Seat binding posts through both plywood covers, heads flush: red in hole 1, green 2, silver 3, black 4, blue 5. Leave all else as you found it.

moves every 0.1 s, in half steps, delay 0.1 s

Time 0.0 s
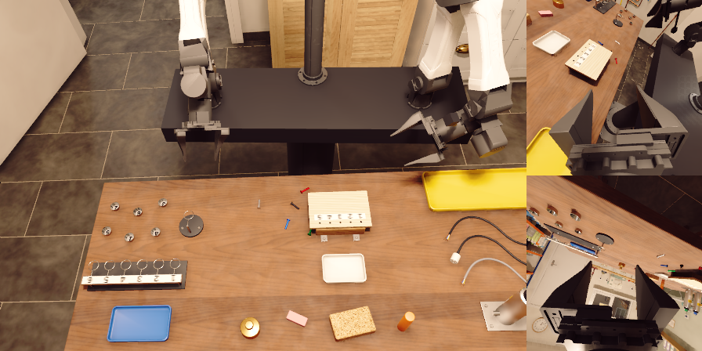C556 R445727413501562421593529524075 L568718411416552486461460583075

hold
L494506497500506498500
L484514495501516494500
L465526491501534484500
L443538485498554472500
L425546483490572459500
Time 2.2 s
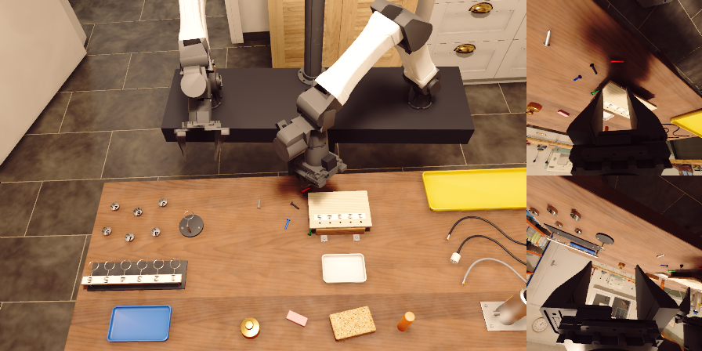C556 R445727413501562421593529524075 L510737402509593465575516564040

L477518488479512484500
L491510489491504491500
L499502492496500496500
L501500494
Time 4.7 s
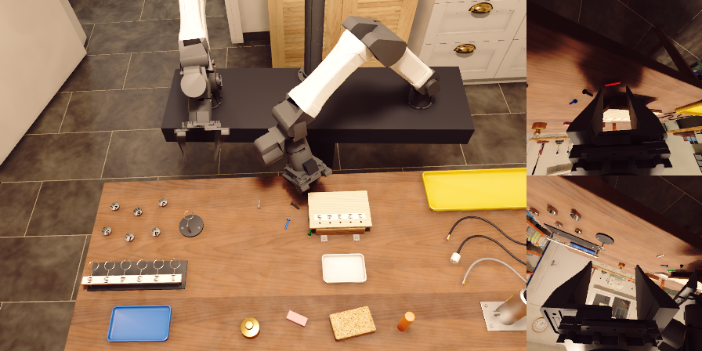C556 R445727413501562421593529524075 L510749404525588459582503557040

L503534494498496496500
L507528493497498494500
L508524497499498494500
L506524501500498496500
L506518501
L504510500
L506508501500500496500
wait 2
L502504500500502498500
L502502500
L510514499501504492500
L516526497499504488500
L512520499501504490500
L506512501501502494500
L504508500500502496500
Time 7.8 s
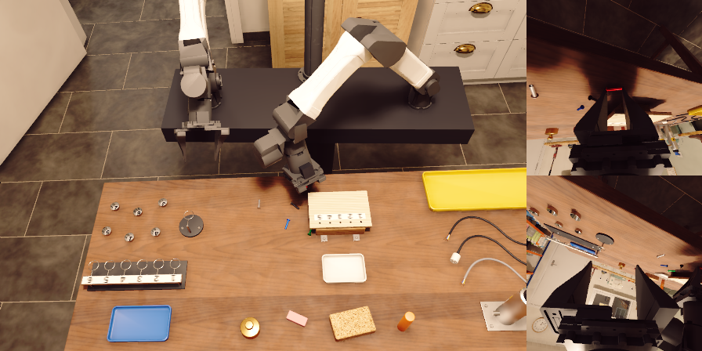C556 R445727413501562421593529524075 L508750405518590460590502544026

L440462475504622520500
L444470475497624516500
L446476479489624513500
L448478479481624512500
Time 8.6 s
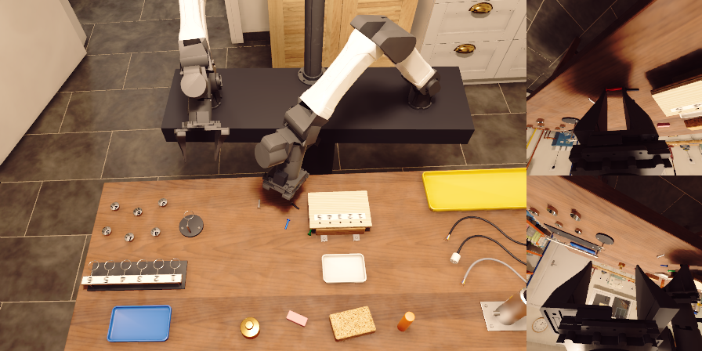C556 R445727413501562421593529524075 L496748400470589466584508446026

L475526490476588502500
L486530495484558501500
L498534500494530497500
L508536503500510496500
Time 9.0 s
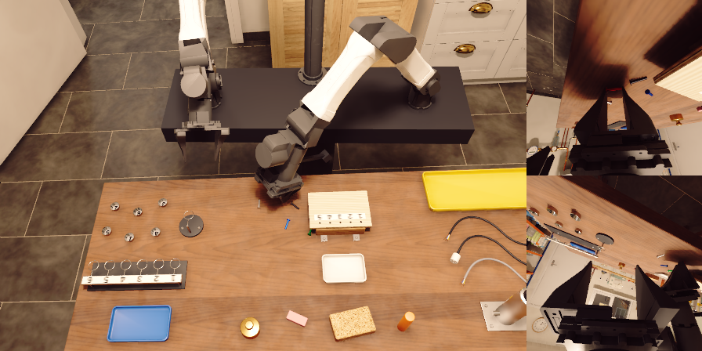C556 R445727413501562421593529524075 L493749399457585470559501419026

L512538505505502494500
L514536505
hold
L508522503502498496500
L504510498500498498500
L502506498
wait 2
L502508498500498498516
hold
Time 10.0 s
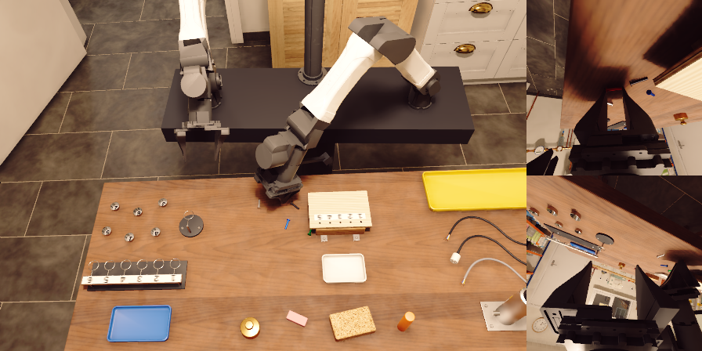C556 R445727413501562421593529524075 L493750399457585470557500418026

hold
hold
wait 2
R498494498498500500500 L498486500502490502500
R497486494494502499500 L498470500502480502500
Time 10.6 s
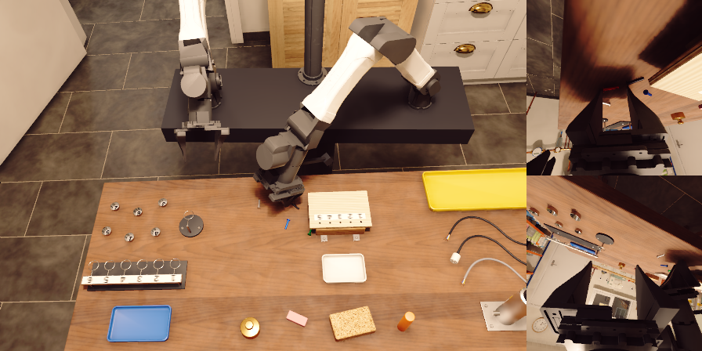C556 R445727413501562421593529524075 L493750398458585469558499418042

R493470489490504499500 L504476502508458499500
R487452483482508498500 L511486507517436493500
R480432476476510498500 L511486507519410494500
R472412471470514497500 L509490509521392494478
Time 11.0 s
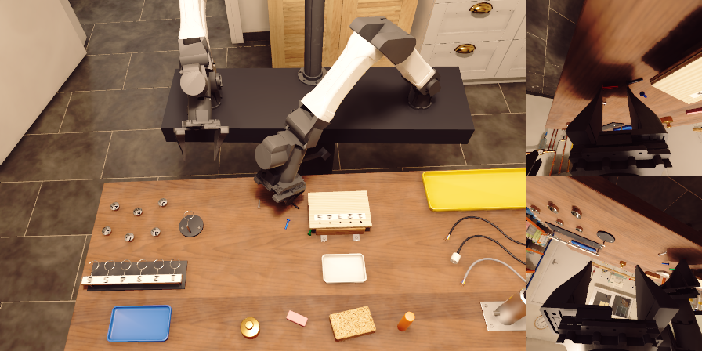C556 R445725413500559419593530522075 L494748398463587467570502429042

R468400471466516497500 L513500511519380492500
R468392475466516497500 L519512514517374489500
R468394481466516497500 L523514514509370489500
R467396485466514497500 L523514512501370488500
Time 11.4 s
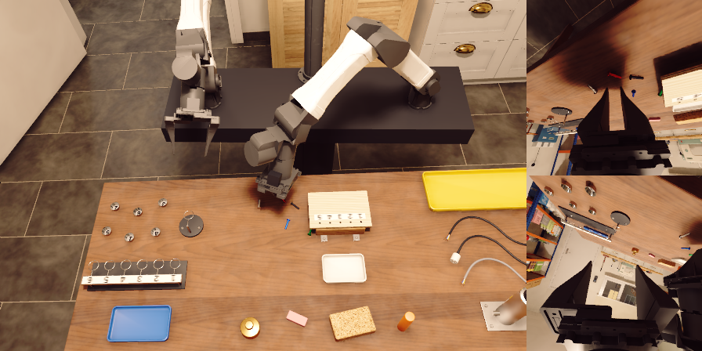C556 R440713409494547412594532511075 L492745398480590460595508470020

R468406493470514497500 L521510510491372489500
R474416498474512498500 L519510508481376490500
R482428498478508498500 L519510508473386492500
R488444499482506498500 L517514510468398493500
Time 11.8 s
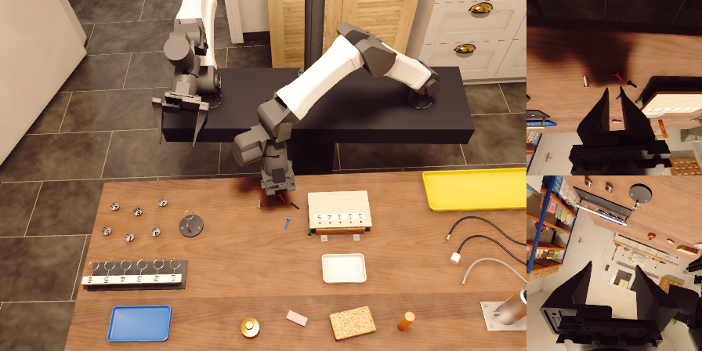C556 R436701408488534407595533500075 L491744399505589455597507524020

R492462501 L513518509470420493500
L507520509474442494500
L503520506482466494500
L502518502490482495500
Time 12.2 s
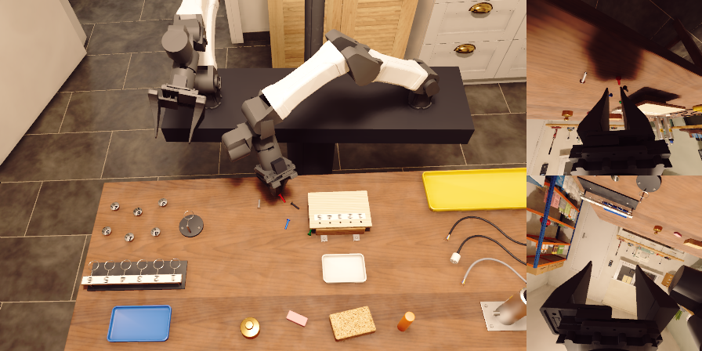C556 R435697408486530405594533497075 L490746401523584450583510555020

L502508500496494496500
L498500498498498500500
hold
L500500498
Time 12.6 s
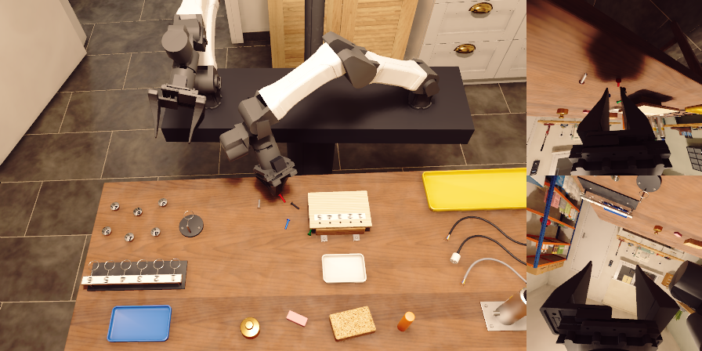C556 R435697408486530405594533497075 L490746402525583450580511559020

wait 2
L508522503503502494500
L513540507505504488500
L515550507507504487500
L519554508505504484500
L526550504504504480500
L528536500500504480500
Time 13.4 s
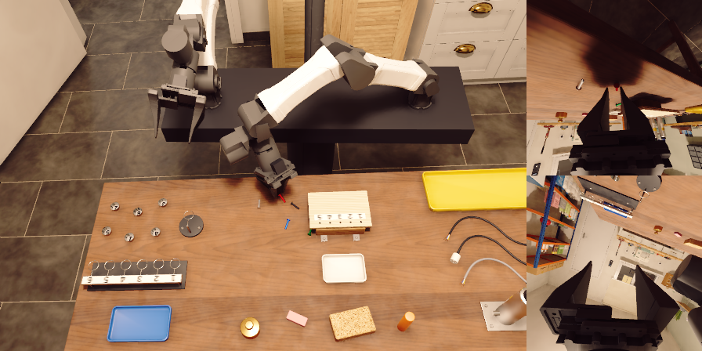C556 R435697408486530405594533497075 L492750402528583451581508558020

L520526500501502486500
L512524501501502490500
L506516501501502494500
L502506500500500498500
L500504500
hold
L502504500
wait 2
L500502498500500500493
L498500498500500500489
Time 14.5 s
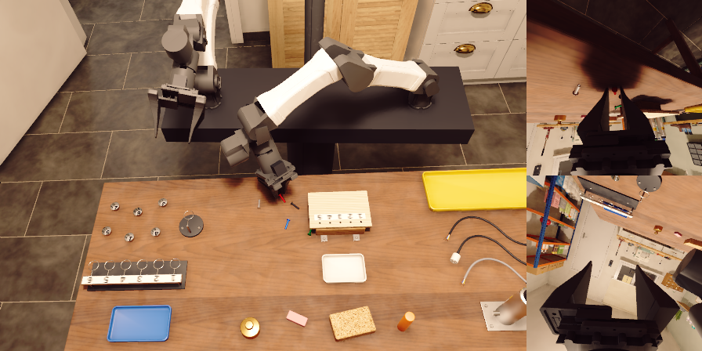C556 R435697408486530405594533496075 L492751402529582451581506558020

hold
L498500500500500500495
L498500500500500500495
hold
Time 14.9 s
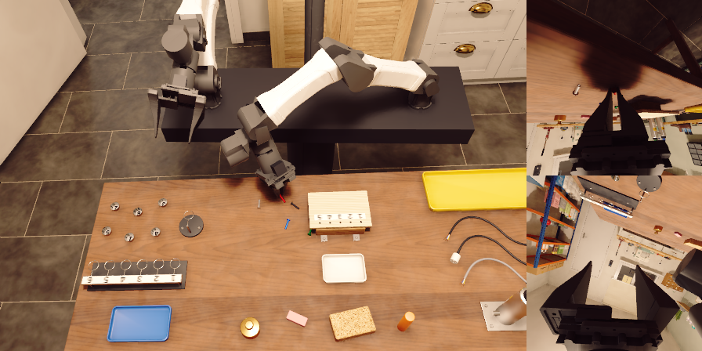C556 R435697408486529405594533496075 L492751402529582451581506558009

hold
L502480502505500506500
L506458503513498513500
L524426500530494529500
L543392492550490547500
L565372470564482568500
L577368450571478583500
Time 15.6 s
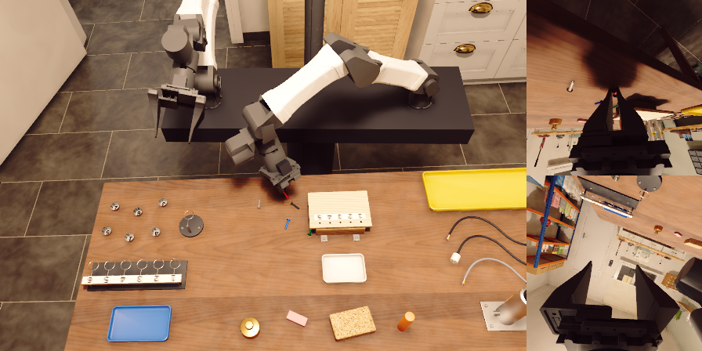C556 R435697408486529405594533496075 L496747403526588460579505561009

L587390447573478589500
L586418455568484590500
L581442469562488594500
L579452471556488599500
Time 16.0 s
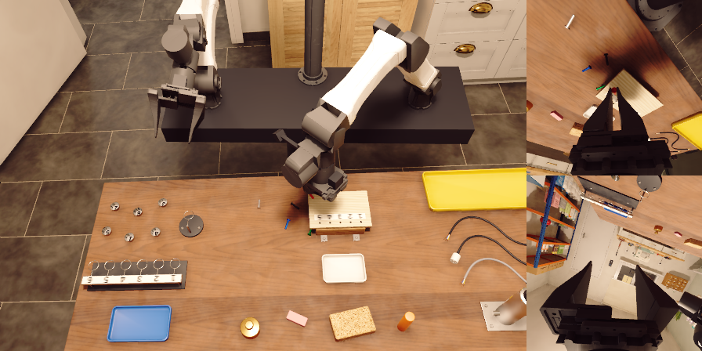C556 R435697408486529405594533496075 L513730390496599490563510577009

L579460467549484605500
L582468457541480606500
L584482453531474601500
L586504453528472591500
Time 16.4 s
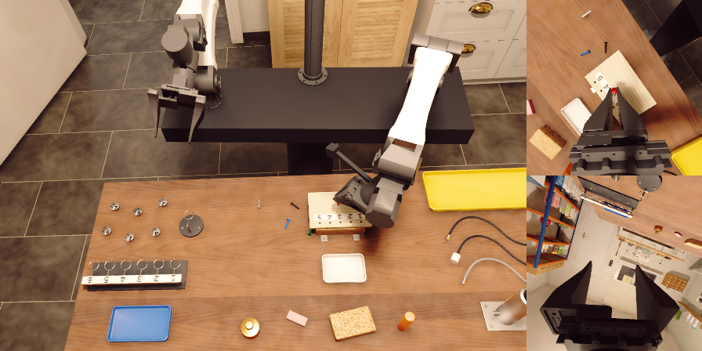C556 R435697408486529405594533496075 L530729383457589513547510588009

L571536464526476567500
L550554474522482544500
L524544482514490523500
L503524490505498510500
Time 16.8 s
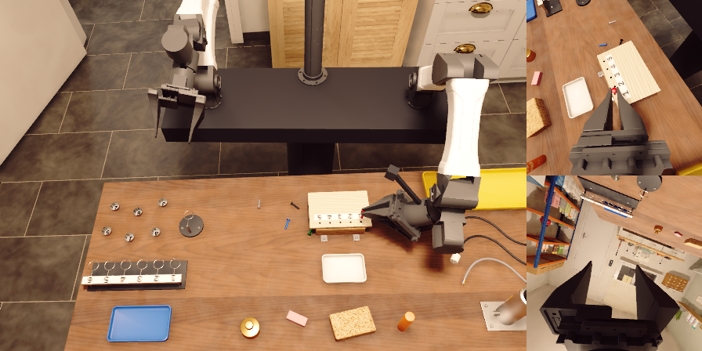C556 R435697408486529405594533496075 L545732375429569514528509595009

L494506497
L494496499500502502500
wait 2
L496506502502500500500
L498516504504500498500
L493534513509504489500
L488550521512506479500
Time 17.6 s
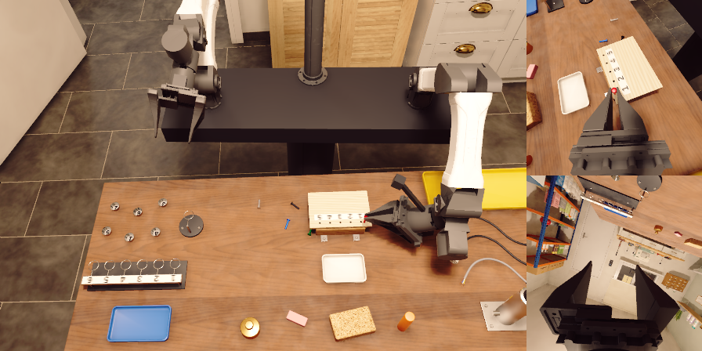C556 R434697408486529405594533496075 L546736375427567516526506596009

L494554520508508475500
L505546514504506474500
L508522505499504486500
L506508499499502492500
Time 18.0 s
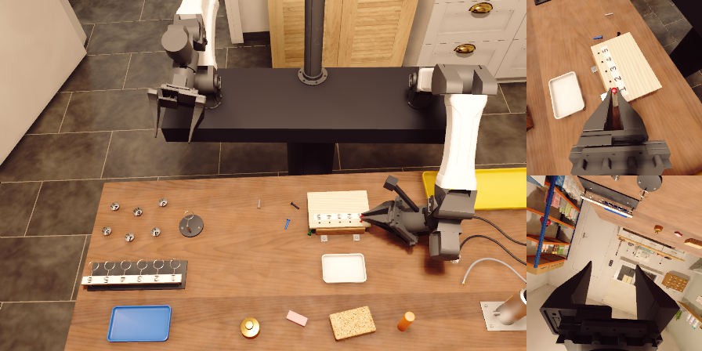C556 R434697408486529405594533496075 L545738377431570519529503596009

L504504498499502494500
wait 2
L496494498502498502500
L490486497503496508500
L492494499505498506500
L494504503
L495512506506500503500
L495516506508500503500
L495518508
hold
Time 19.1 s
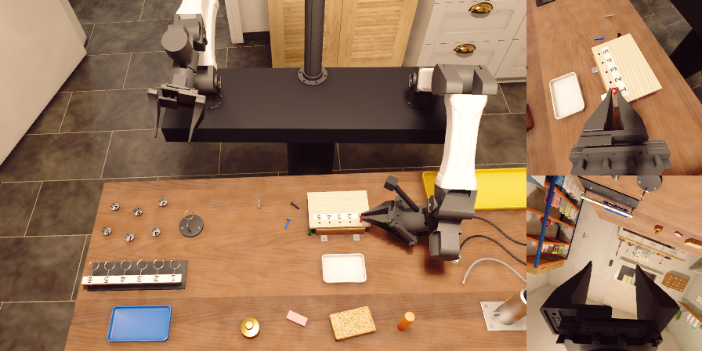C556 R434697408486529405594533496075 L544738377430569519529503596009

hold
L495514506
L498510504504500500500
L498506502502500500500
L498504500
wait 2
L502506498502498496500
L505508494503496492500
hold
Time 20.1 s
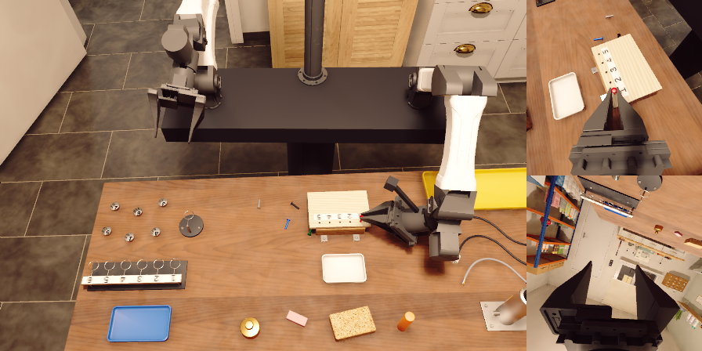C556 R434697408486529405594533496075 L544738377430569519528503596009

hold
L504508500499502494500
L503508506496506496500
L503506506494508495500
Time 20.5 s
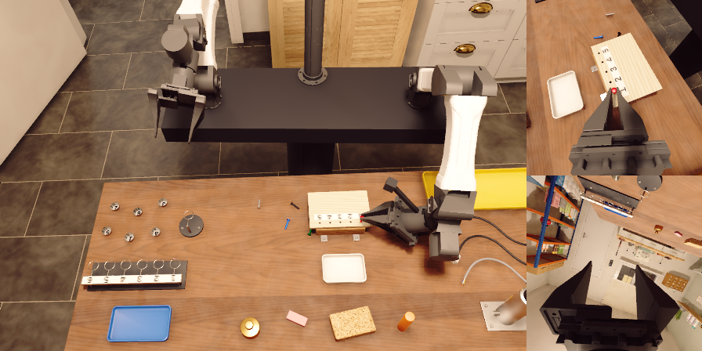C556 R434697408486529405594533496075 L544739377431569519528501596009

L503506508494508497500
L503508508494508497500
L503508506494508497500
L502504504496506498500
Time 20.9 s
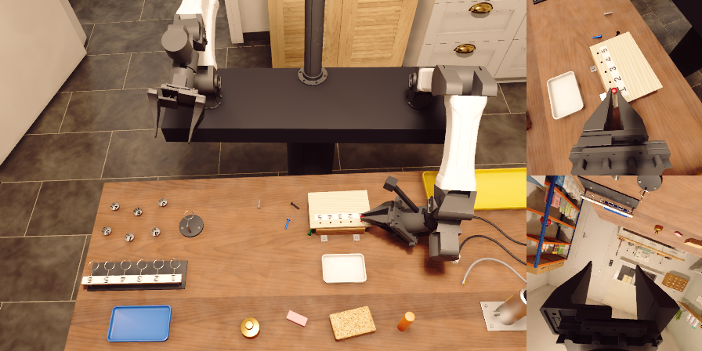C556 R434697408486529405594533496075 L545739377431570519530503595009

L500498502498502500500
L498498500
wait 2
L493494491512486501500
L489490487524476500500
L491498489522480500500
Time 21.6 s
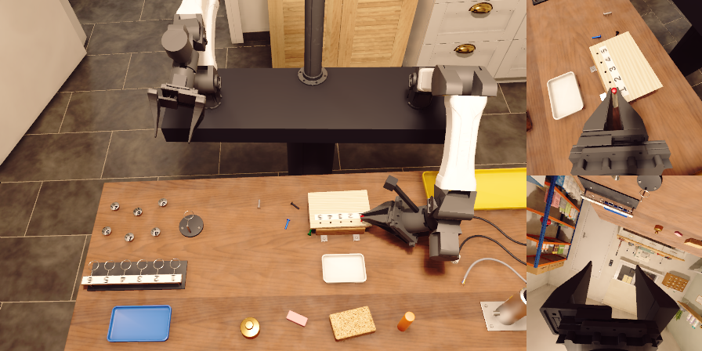C556 R434697408486529405594533496075 L545739377431570519529503596009

L494506497514490501500
L496512504
L495516508506500503500
L495518508508500503500
hold
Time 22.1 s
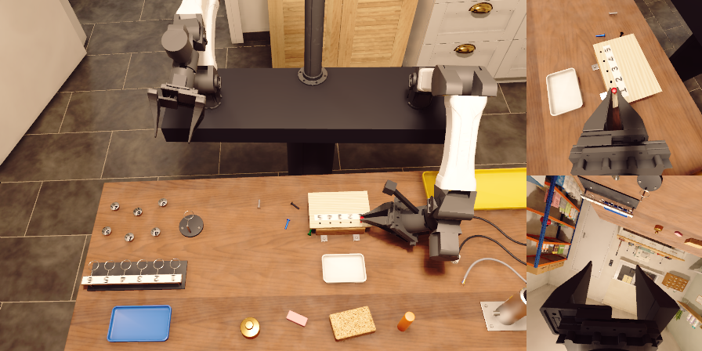C556 R434697408486529405594533496075 L544739376431570519524497597009

hold
hold
L498508504504500500500
L498502502500500500500
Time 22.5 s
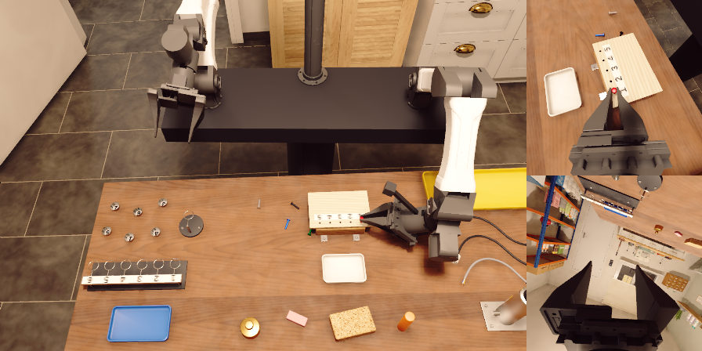C556 R434697408486529405594533496075 L544740376431569520524496597009

hold
hold
L498500500500500500510
L498498500500500500506
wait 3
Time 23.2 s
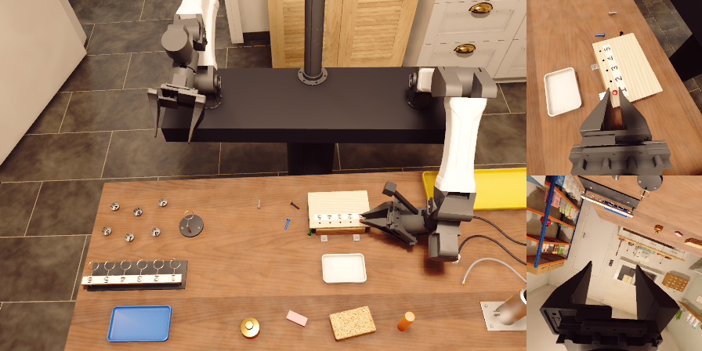C556 R434697408486529405594533496075 L544740376431569520524496597015

hold
R519502492505494494500 L502486502498500500500
R538518483515488491500 L508472503494498499500
R565536474528482482500 L526452502490492501500
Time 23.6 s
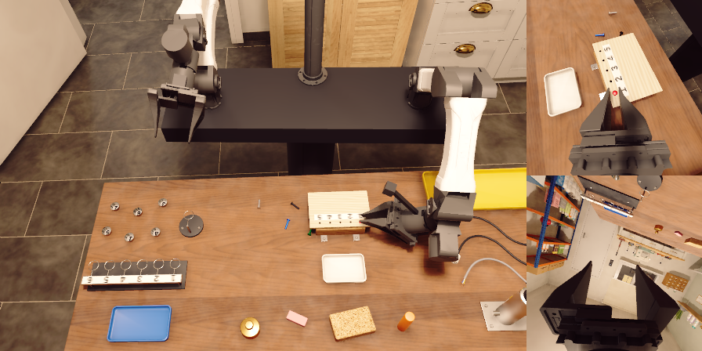C556 R435697408487530406595532497075 L544740376431569520524496597015

R581548467540480475500 L548432500488484501500
R587554465549484468500 L589418492484472501500
R587552467553492465500 L630416483484458501503
R587552471556500461500 L658428482486448499500
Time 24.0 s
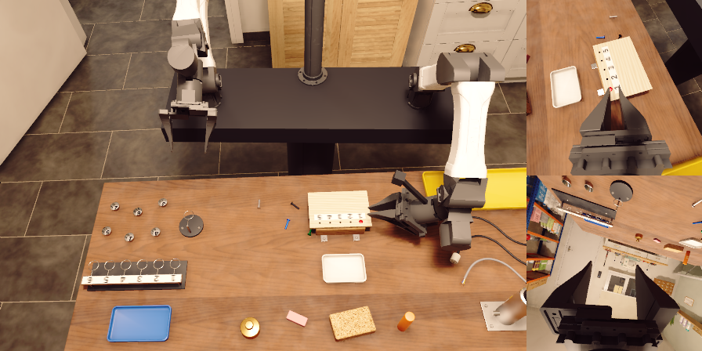C556 R445704402500548412597522512075 L551732377429570512517500599016

R587550473558508459495 L668442487490444499517
R584550477558516459500 L661452492490446499500
R582550477560522457483 L645456495490452499525
R582552479562530459500 L617458498492460499500
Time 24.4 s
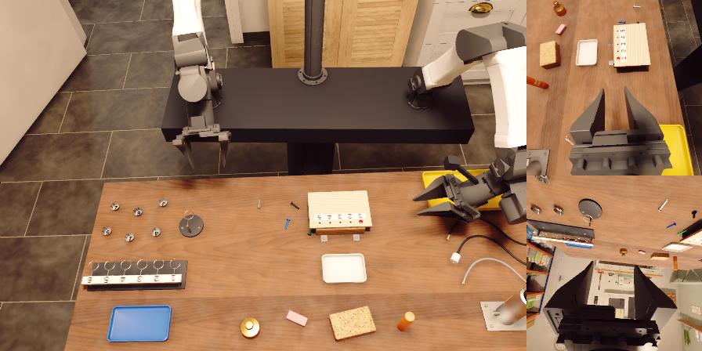C556 R457712396508569428599502513060 L577724375430570489489505599045

R584552481564536459488 L586462500492470499518
R588552482564544459500 L552470499494480499500
R590554484566550462488 L526478498494490499500
R590556484567558464500 L510488497
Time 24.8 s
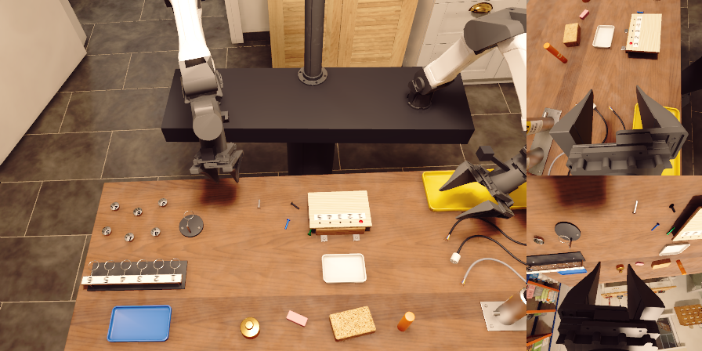C556 R468719390512584447599484497036 L591720374434571475474509596074

R590556484569564466488 L503492494
R590558484571572470500 L501494494
R590558484573578474500
R592558482572582478500
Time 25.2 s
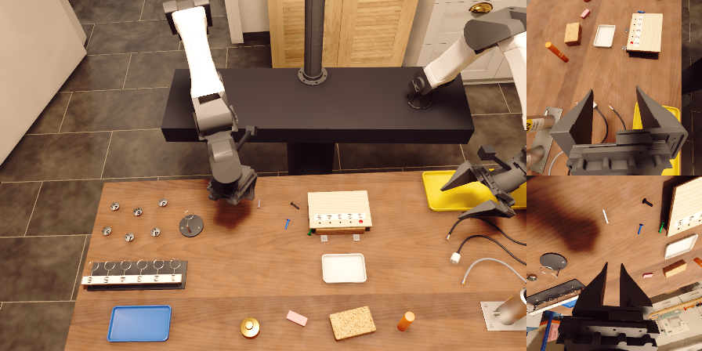C556 R480727383515594469590475466022 L592720374434571475473509596074

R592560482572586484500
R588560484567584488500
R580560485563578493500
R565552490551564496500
